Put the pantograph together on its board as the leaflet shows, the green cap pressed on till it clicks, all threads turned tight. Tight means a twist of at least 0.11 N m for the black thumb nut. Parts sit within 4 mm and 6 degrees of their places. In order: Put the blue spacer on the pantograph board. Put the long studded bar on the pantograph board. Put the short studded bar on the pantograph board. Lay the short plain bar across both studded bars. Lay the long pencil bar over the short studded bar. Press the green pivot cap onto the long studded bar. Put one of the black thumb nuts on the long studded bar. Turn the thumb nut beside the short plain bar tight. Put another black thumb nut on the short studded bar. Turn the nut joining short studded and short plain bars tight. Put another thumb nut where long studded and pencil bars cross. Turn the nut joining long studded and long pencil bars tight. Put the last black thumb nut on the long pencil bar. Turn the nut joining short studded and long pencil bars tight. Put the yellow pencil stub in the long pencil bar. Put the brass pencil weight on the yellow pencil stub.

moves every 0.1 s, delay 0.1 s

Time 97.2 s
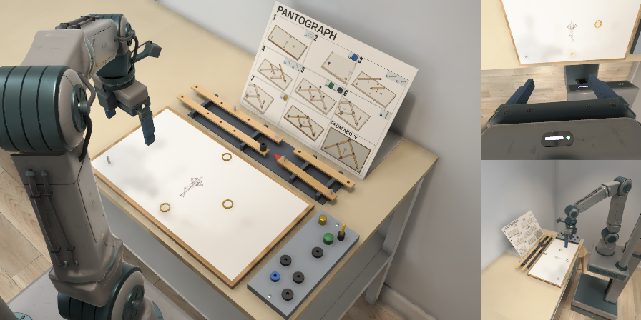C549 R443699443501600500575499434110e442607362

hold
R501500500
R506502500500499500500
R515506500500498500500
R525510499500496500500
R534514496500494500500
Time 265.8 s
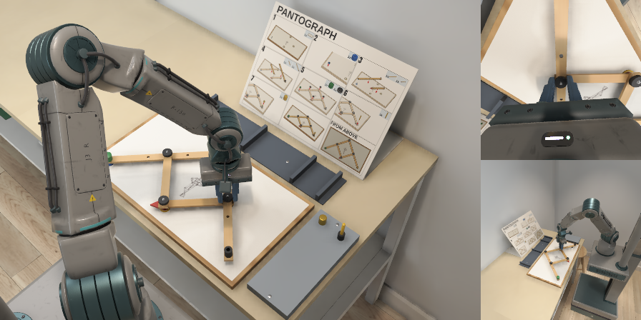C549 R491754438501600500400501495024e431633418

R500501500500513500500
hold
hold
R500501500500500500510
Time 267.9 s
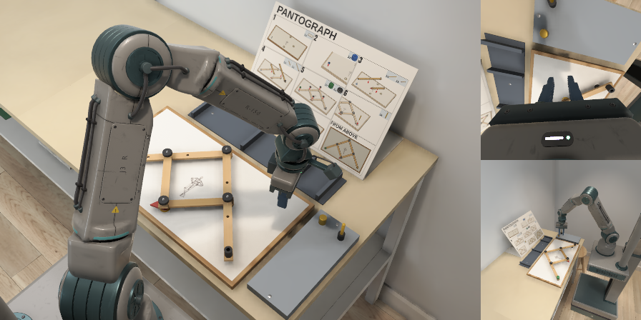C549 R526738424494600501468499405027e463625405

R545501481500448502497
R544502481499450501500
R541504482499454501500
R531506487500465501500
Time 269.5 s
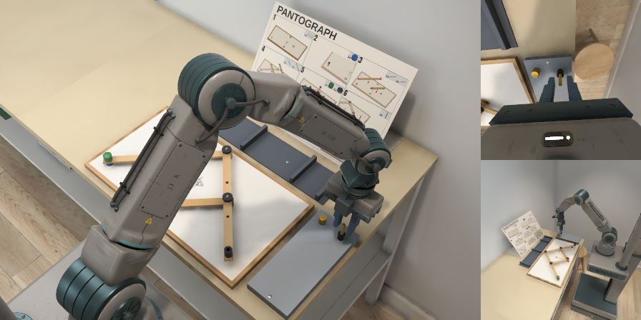C549 R555749412493599492574500433024e491637402

hold
R500500499500500499476
hold
hold
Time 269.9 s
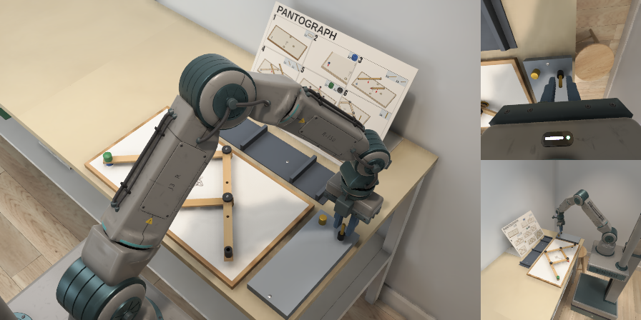C549 R555749412493599492574500433006e491637402

hold
hold
hold
R500487500
R500473500e489490497
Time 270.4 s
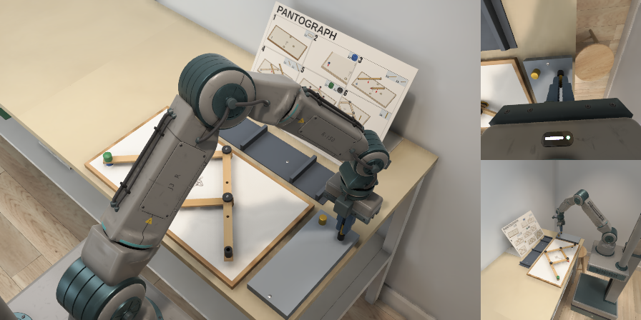C549 R555749412493599492574500433006e491637402

R500465500
R497466500
R487471499
R476478496500501500500
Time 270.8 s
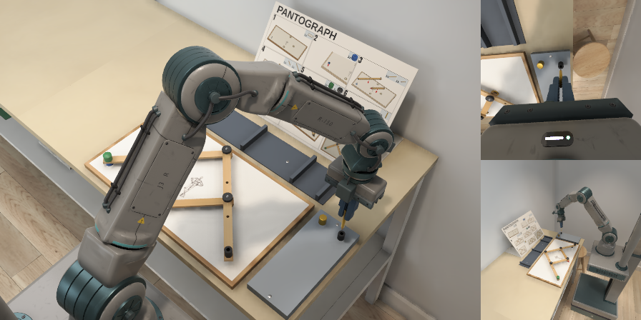C549 R554735412494599492574499433006e485632399

R463486493
R454492491500502501500
R450497491
R450499491500502500500
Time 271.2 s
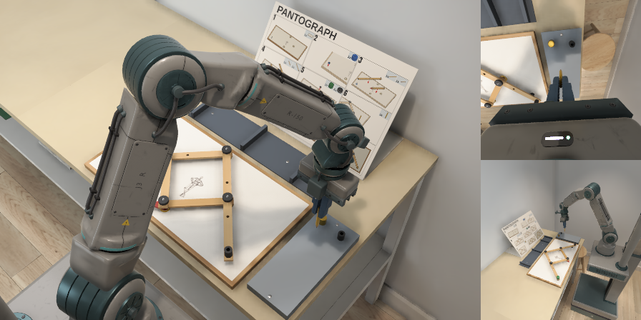C549 R537729409494600493573500431006e474622393

R450500491
R449500491499501501500
R449500491499502501500
R450500491
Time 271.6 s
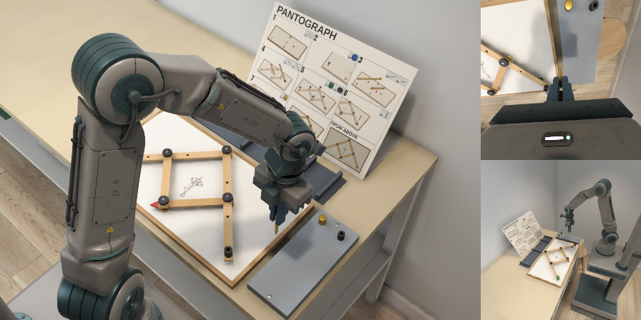C549 R515730405493599492571499430006e461614382

R452501491500502500500
R457503492
R469506494500501501500
R482508496
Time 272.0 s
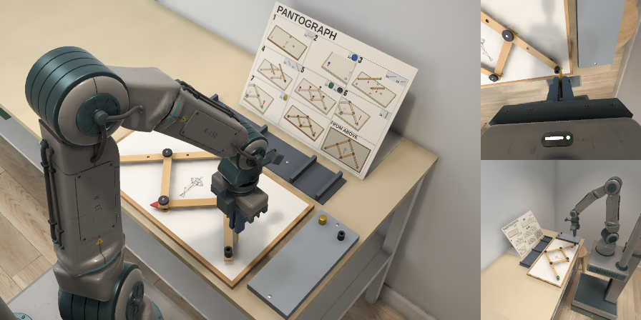C549 R495731401494600493569499428006e452609369

R492505499
hold
R500500500
hold
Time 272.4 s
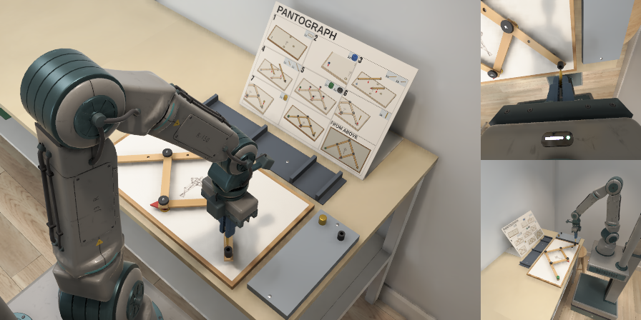C549 R492732400493599493569500428006e451609367

hold
R500502500
R500504500501500499500
R500506500
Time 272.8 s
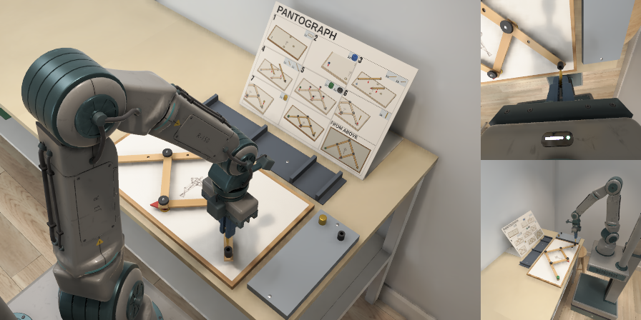C549 R492733400493599493569500428006e451609368

R500506500
R500506500
R500505500
R500505500
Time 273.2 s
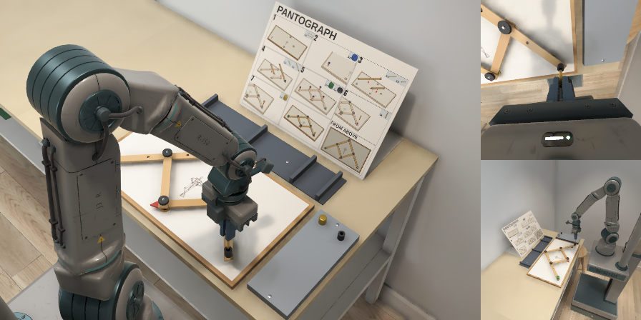C549 R492736401494600493569500428006e452609370

R500506500
R500506500
R500506500
R500505500
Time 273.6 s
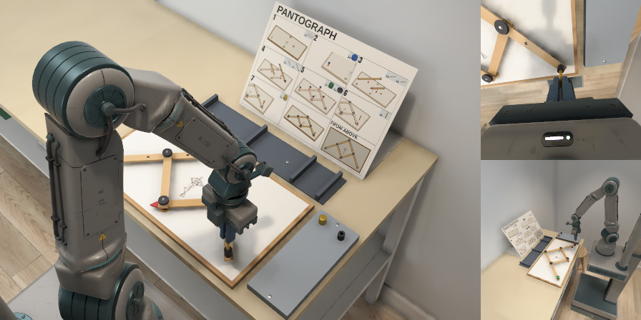C549 R492738401494600493569500428006e452610373

R500505500
R500506500
R501506500
R501505500
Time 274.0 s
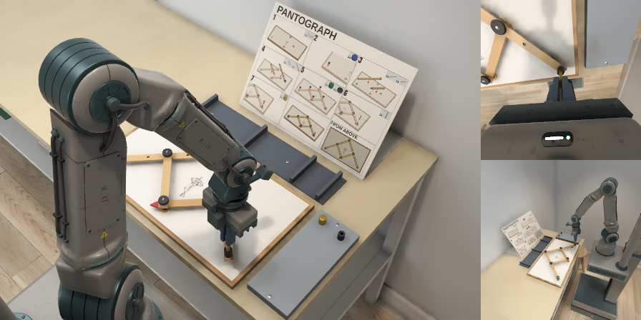C549 R492741401494600493569500428006e453610375

R500505500
R500506500
R501506500e501502509
R501505500e501502509
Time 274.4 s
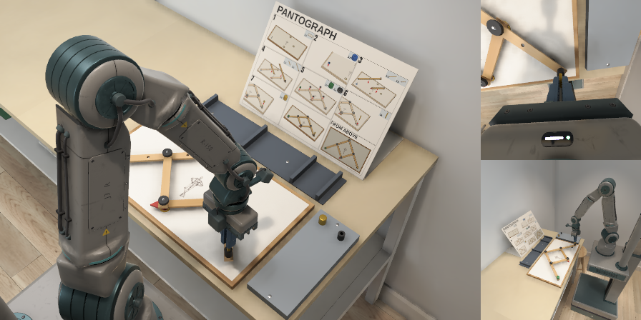C549 R492743401494600494569500428006e455611378

R500505500
R500506499
R500506500
R500505500
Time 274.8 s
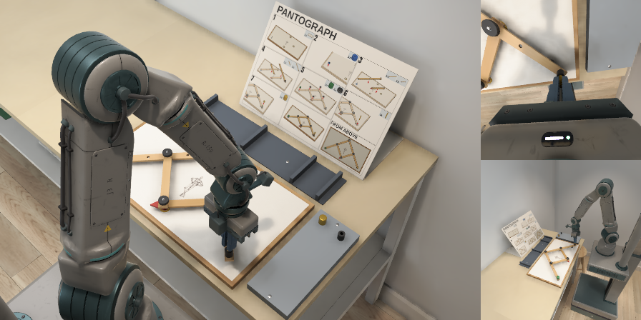C549 R492746401494600494569500428006e455612381

R500504500
R500500500
hold
hold
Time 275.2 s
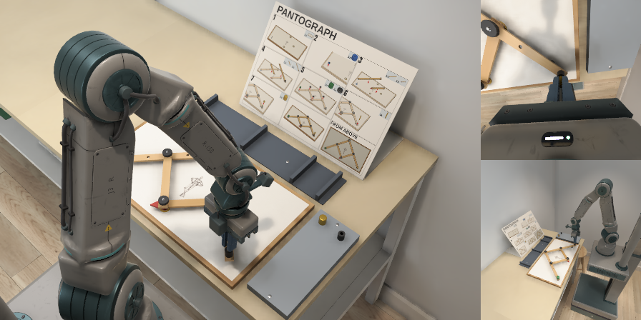C549 R492746401494600494569500428006e456613382

hold
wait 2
R500500500500500500510
hold
hold
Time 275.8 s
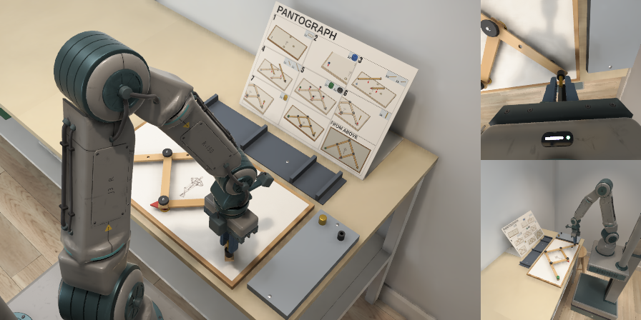C549 R492746401494600494569500428016e456613382

hold
R500497500
R501487500
R506478502500500500503
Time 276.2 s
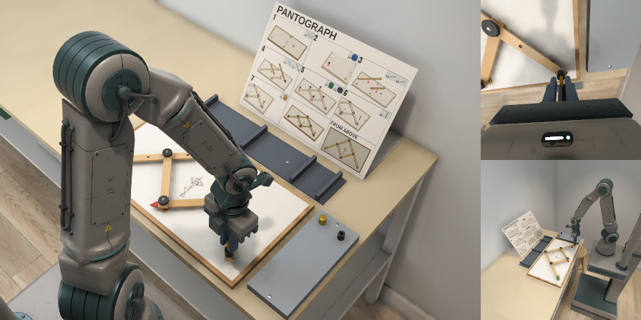C549 R492745401494600493569500428016e456612382

R518479507
R531485514500500500503
R542492518
R549496520499500500504
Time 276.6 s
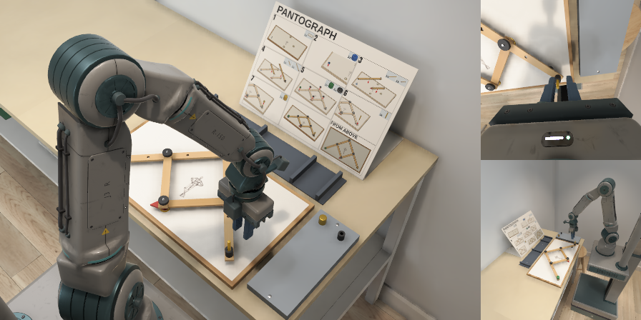C549 R502737405494600494569500428022e455611379

R551499521
R551500521500500500504
R551501521
R551502520500500500503
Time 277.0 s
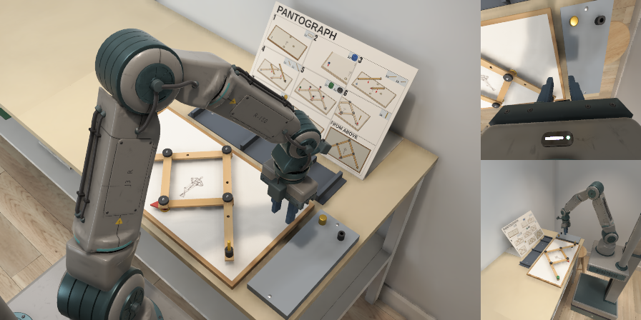C549 R524736414493599493569499428030e466619392

R548507520e530527525
R541513517500500500500e528527523
R528521511e523524517
R515526505
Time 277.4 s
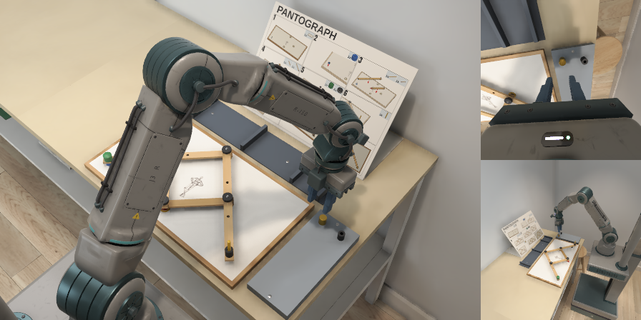C549 R543740422492599492569499428033e479630402

R506525502
R501519501
R499510500
hold
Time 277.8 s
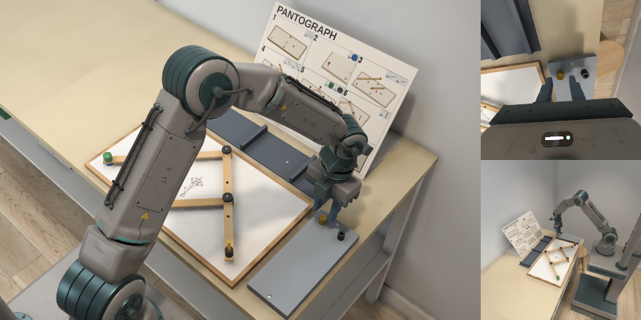C549 R546750423493599492569499428033e484637407

hold
R500500500
R500502500
R500509500
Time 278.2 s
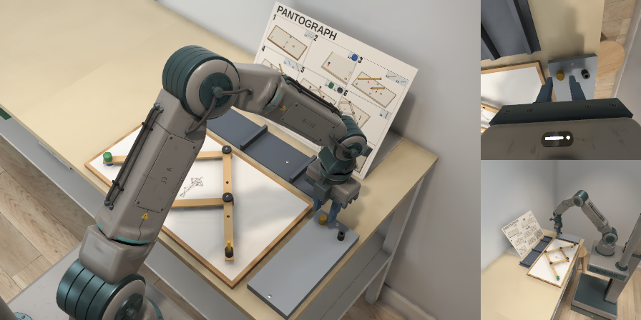C549 R546750423493599492569499428033e485637407

R500515500
R500515500
R500511499
R500507500
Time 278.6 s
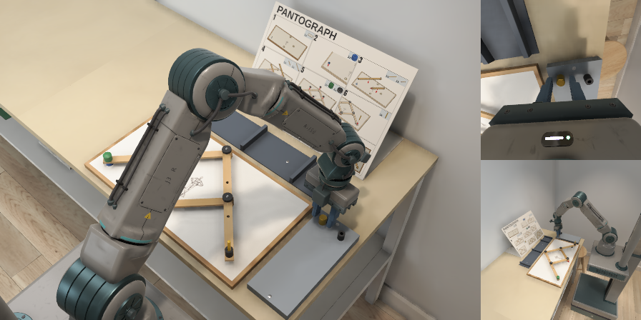C549 R546756423493599492569499428033e486639408

R500505500
hold
hold
R500500500500500500476
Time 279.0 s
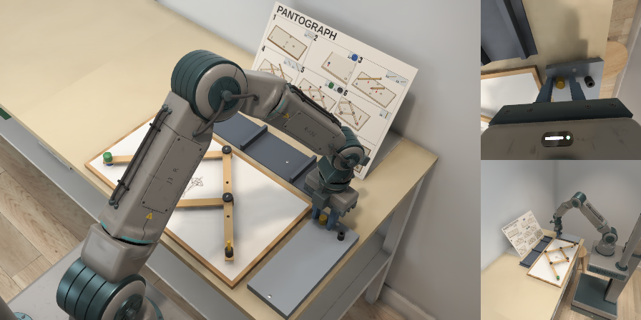C549 R546758423493599492569499428033e487640409

hold
hold
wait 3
R500487500
R500473501
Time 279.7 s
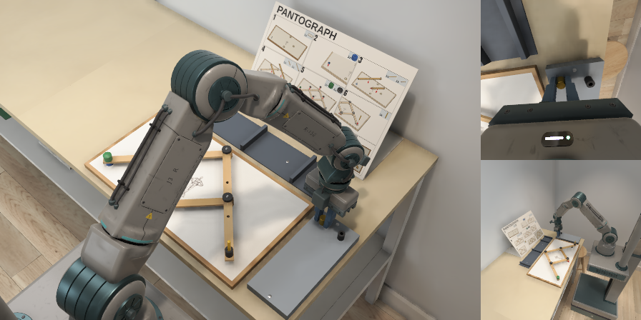C549 R546758423493599492569499428017e487640409

R500462500
R500459499
R498461499
R493467497
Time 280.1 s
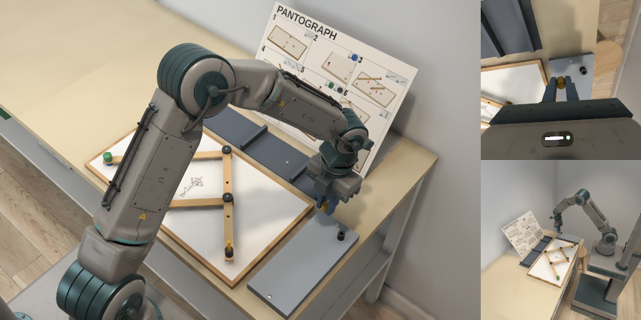C549 R546743423493599492569499428017e482633404

R481476492e479481489
R468483487
R458490484
R453495481
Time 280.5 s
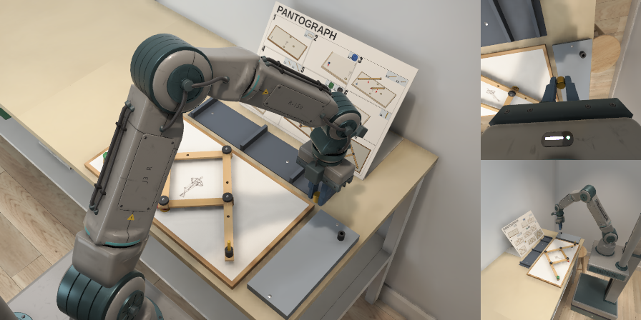C549 R538732420493599492569499428017e473625398

R452499480
R452500480
R452500480
R452500480
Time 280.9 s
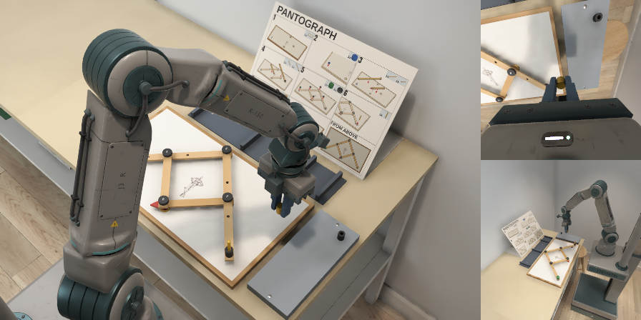C549 R517731411493599493569499428017e461615386

R453501481
R458503482
R470506487
R482508492
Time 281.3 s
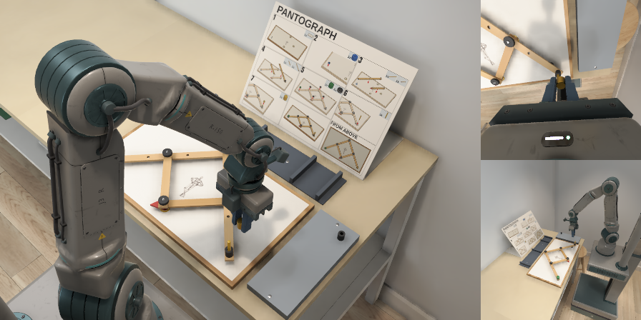C549 R497732403493599493569499428017e452609372

R492505497
R497501499
hold
hold
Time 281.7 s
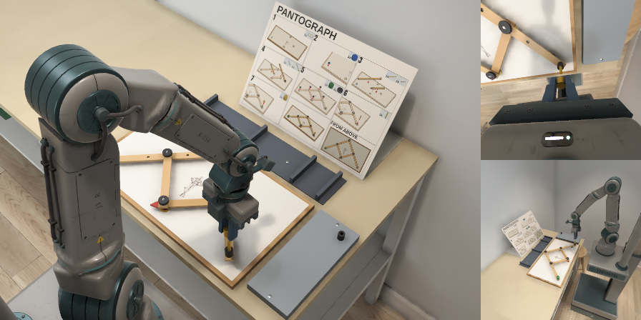C549 R492734400493599492569499428017e451609370

hold
R500503500
R501505500
R501506500
R500505499
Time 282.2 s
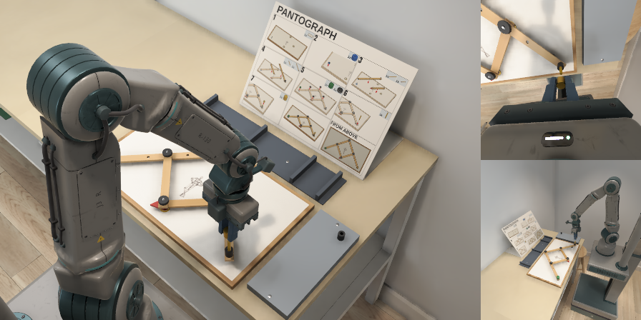C549 R492735400493599492569500428017e452609371

R500505499
R500506500
R500506500
R500505500
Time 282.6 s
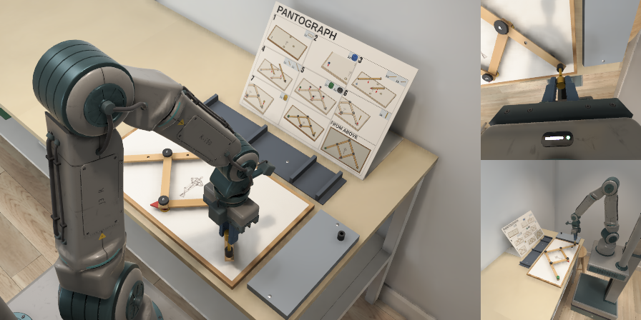C549 R492737400493599492569500428017e453610374

R501505499
R501506499
R500506500
R500505500
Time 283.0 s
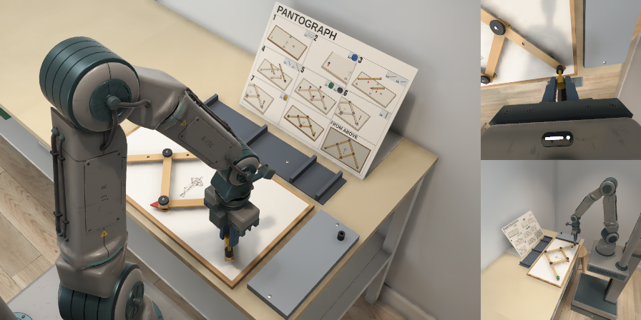C549 R492740400493599492569500428017e454610376

R500505500
R500500500
hold
hold
